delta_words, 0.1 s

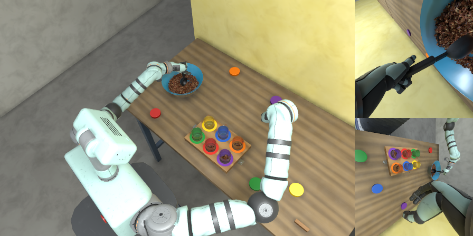R 246 963 578, 60 77 24, -74 42 52, 26, tips 13 20 104, 17 59 105, 4 59 105. L -109 1128 1077, 32 37 87, -94 -3 35, 0, tips 55 -81 66, 19 -34 51, 4 -35 46. Base. Camera 1292, -11 83 54, 99 13 0

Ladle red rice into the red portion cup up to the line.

R right 0 close 1t500500500i500500500m500500500 L right 9 down 12 near 7 tipnear 2 tipright 2t499500501i501498497m500496498 B500500500
